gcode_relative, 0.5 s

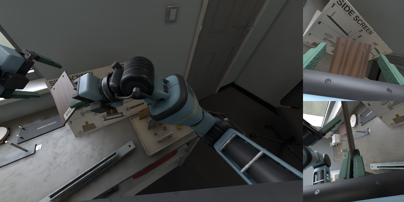R 409 190 320, 11 88 -46, 35 -47 -81, 3. L 503 312 343, 68 -12 -72, 49 -66 57, 110. Base. Head -4 47. Camera 181 -6 560, 68 -5 -73, -7 -100 0

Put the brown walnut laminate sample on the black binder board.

T1 G91 G1 X-2.3 Y3.2 Z0.1 A0.0 B0.0 C0.0 S0.0
T2 G91 G1 X1.1 Y-0.2 Z-1.5
